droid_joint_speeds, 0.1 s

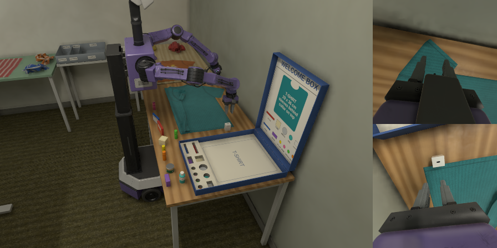R joints 98 37 54 73 86 74 98, 591 -277 118, 0 0 -100, -100 -2 0, 29. L joints 104 17 35 64 -54 -44 51, 683 204 120, 34 1 -94, 2 -100 -1, 44. Torso joints 778. Base. Camera 1 -1588 1056, 17 78 -59, 98 -22 0

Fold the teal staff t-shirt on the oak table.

[-0.03, 0.00, 0.04, -0.01, -0.03, 0.02, -0.01, 0.69, -0.01, 0.01, 0.02, -0.01, -0.02, -0.01, 0.01, 0.54, -0.091, 0.000, 0.000, 0.00]
